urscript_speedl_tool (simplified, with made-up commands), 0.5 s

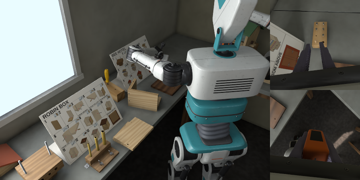R 570 649 1280, 0 100 -1, 99 0 -13, 42. L 211 881 1504, 26 72 64, 92 0 -38, 27. Base. Camera 985, -1 61 79, 100 1 0

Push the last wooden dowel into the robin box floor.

right: speedl(in_tool([0.000, 0.000, 0.000, 0.00, 0.00, 0.00]), a=5)
right: rq_move(191)
left: speedl(in_tool([-0.001, 0.000, 0.008, 0.00, 0.01, 0.00]), a=5)
left: rq_move(202)
set_base([0.000, 0.000, 0.000])
